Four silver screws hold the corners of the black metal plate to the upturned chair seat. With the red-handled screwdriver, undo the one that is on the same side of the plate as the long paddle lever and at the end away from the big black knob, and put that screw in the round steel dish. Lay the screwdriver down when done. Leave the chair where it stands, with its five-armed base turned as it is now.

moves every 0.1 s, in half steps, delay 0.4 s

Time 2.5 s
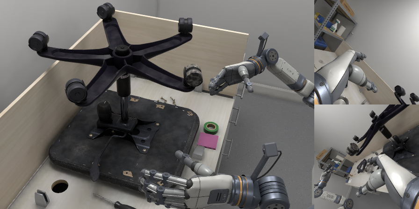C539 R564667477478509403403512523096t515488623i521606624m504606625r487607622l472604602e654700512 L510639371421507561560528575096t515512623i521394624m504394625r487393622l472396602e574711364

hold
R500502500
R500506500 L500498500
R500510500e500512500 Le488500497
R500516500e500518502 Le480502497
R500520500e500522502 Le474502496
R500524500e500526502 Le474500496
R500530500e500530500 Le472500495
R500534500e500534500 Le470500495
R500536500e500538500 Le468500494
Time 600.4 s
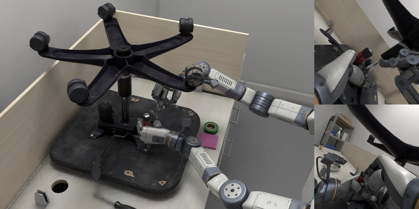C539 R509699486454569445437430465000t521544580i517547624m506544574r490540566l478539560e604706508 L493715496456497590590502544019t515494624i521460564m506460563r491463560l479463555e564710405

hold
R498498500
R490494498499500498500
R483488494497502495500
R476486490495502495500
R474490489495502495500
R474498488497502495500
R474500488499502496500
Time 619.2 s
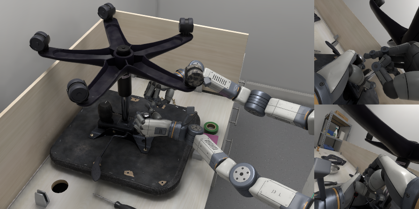C539 R503697483457570443432433470000t521544580i518548625m506544574r490540566l478539560e598702504 L489707494437495578577509563026t515501624i520459564m505461564r490461606l473447608e572705417

R481504493
R487504495
R494504499
hold
hold
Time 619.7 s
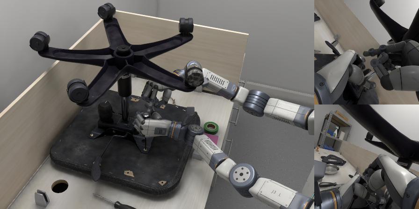C539 R500697482457570443432433470000t521544580i518548625m506544574r490540566l478539560e596701502 L489707494437495578577509563025t515501624i520459564m505461564r490461606l473447608e572705417

hold
R500502500
hold
R500504500
R500504500
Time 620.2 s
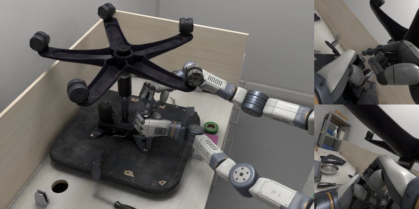C539 R498697481457570443432433470000t521544580i518548625m506544574r490540566l478539560e594700500 L489707494437495578577509563025t515500625i520459564m505461564r490461606l473447608e572705417

R500504500
R500504500
R500504502
R500504502
R500504500i499500500
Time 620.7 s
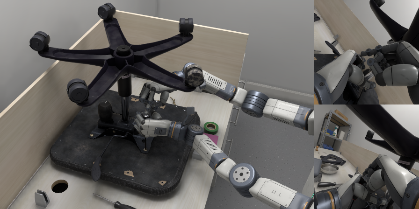C539 R498698481457570443432433470000t521544580i518548625m506544574r490540566l478539560e594701501 L489707494437495578577509563026t515501624i520459564m505461564r490461606l473447608e572705417

hold
hold
Lt500502500i500502503m500501505l500501499
R498504500 Lt500500499m500500507l499500499
Lt500499500i500501504m501500507l498499499
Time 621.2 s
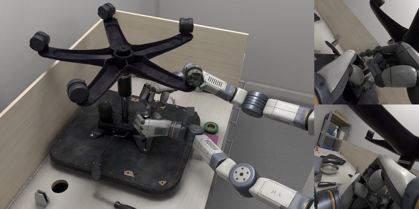C539 R498699481456570443432433470000t521544580i517548625m506544574r490540566l478539560e594701501 L489707494437495578577509563025t515501624i520459564m505461564r490461606l473447608e572705417

Li500501504m501499508l499499499
Ri500499500 Lt500501500l501500499
Ri500498499 Lt500502500i500502502m500503502l502501500
Lt500501500i500503501m499504500
Lt500499500i500504499m499504500
Ri500498499 Lt500498500i499503500m500503501
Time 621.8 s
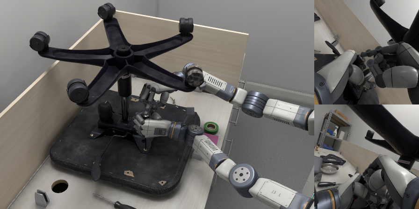C539 R498699481456570443432433470000t521544580i517549625m506544574r490540566l478539560e594701501 L489707494437495578577509563024t515500624i520462570m506461575r490461606l472447607e572706417

Ri500499500 Lt500502500i499503501
Lt500501500i499502503m500501501
Ri500499500 Lt500499500i499500504
L500500500500502500500i499499506
L504498501500512500500i500498507e472510464
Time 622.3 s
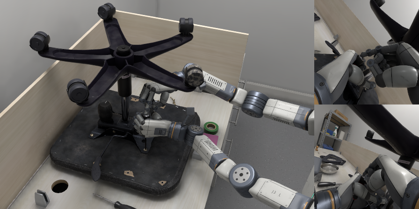C539 R498699481456570443432433470000t521544580i517548624m506544574r490540566l478539560e594701501 L489707494438495578577509563019t515501624i519466571m505466576r490461606l473447607e572706417

L508500502502526500500t500501500i501499506
L514502503500542500500t500501500i501501503e446516417
L519502507500556500500t500499500i500502499e445504412
L517500504500550502500t500499500i500502497
L510500502500526500500i500502495
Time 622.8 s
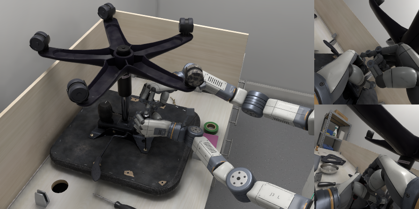C539 R498699481456570443432433470000t521544580i517548625m506544574r490540566l478539560e594701500 L490707495445494584583509555019t515500624i519466580m505466576r490461606l473447607e567708410

Lt500501500i500501494
R500504500 Li500501495
Lt500500499
L500500500500500500500t500499500i500500501
R498504500i500501500 L506500501500512500500i500499505
